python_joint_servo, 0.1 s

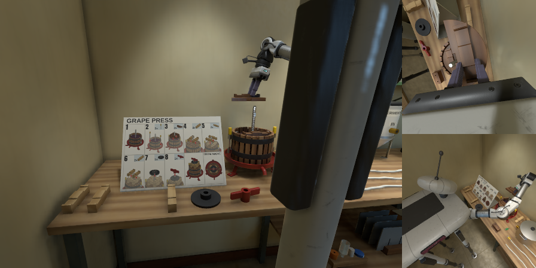R joints 57 103 -73 66 -67 103 -64, 804 -171 365, 5 31 -95, 99 -16 0, 28. Torso joints 677. Base. Camera -17 314 407, 93 -26 -26, -27 -96 1
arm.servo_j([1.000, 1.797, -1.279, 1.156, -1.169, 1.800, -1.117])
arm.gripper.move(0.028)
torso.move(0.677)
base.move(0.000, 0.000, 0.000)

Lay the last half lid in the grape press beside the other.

arm.servo_j([1.040, 1.719, -1.320, 1.204, -1.225, 1.742, -1.174])
arm.gripper.move(0.000)
